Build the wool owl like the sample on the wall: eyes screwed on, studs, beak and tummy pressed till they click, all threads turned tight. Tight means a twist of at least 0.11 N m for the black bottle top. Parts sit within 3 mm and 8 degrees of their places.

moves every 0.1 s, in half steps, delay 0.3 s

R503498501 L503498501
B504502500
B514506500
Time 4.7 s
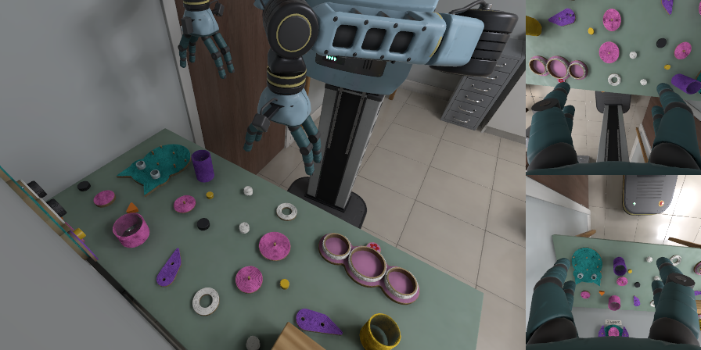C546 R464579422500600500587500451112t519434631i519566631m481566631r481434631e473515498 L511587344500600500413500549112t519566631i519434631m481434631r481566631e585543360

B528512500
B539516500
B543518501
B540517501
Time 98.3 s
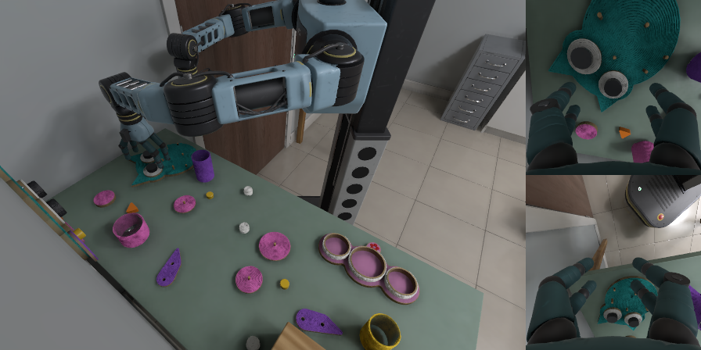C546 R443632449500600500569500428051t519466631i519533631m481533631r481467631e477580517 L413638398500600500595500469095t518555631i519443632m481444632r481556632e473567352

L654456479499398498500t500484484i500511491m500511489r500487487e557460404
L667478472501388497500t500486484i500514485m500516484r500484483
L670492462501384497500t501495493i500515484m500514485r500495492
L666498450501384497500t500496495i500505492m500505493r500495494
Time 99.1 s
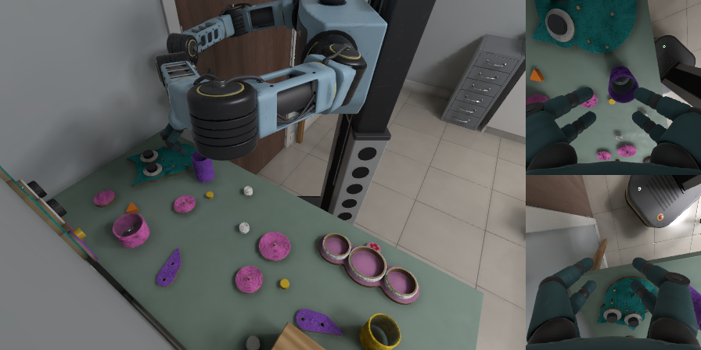C546 R443632448500600500569500428051t519466631i519533631m481533631r481467631e477580517 L455624390498600500578501562046t519530615i519468616m481469616r481533617e489556326

L538504346500384496500i500503497r500499498
L503506340499382498500t500502500i500501497m500500498
L469510340499384498500
L444516344497384499500
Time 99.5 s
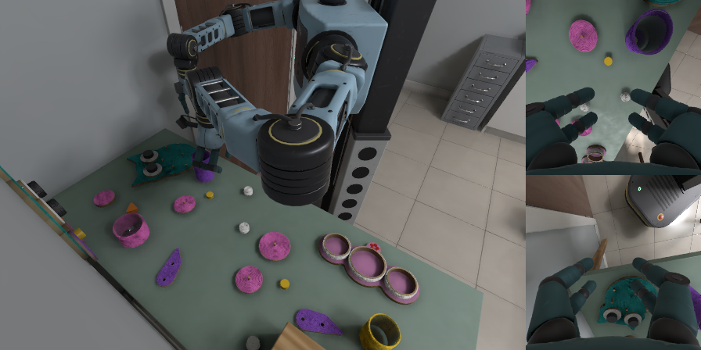C546 R443632448500600500569500428051t519466631i519533631m481533631r481467631e477580517 L473624371499600501523499597041t519528612i519471615m481472614r481528614e513560310

L425524350496384497500
L412532356497386499500
L406548366497390499500
L411564380498398501500
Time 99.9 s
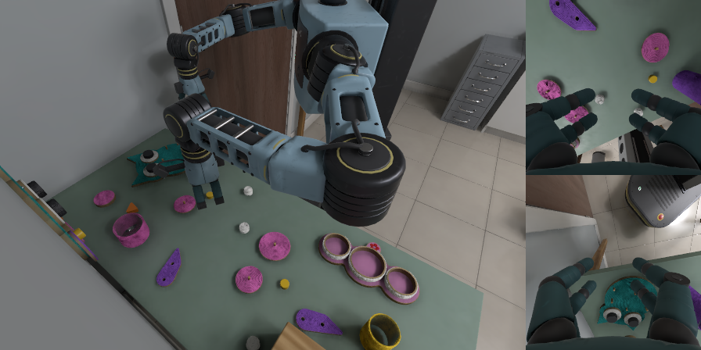C546 R443632448500600500569500428051t519466631i519533631m481533631r481467631e477580517 L466626342500600501451499587041t518528612i519471613m481471613r481529613e533565305

Re500500500 L428578407496420502500e434496512
L447584435496442502500
L470574461495468503500
L488558482496484502500
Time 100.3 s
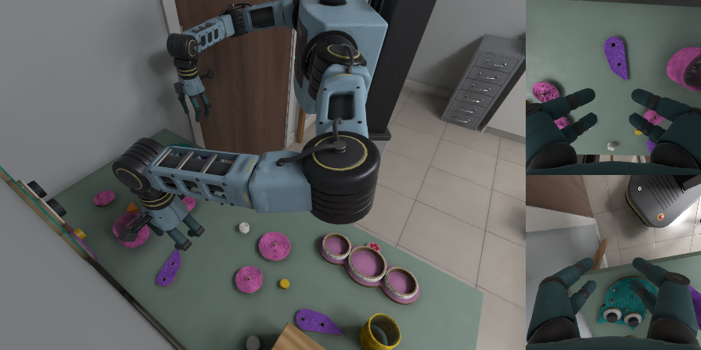C546 R443632448500600500569500428051t519466631i519533631m481533631r481467631e477580517 L452634323501600502413500550041t518528612i519471613m481471613r481529613e527564306

L496534493
hold
hold
hold
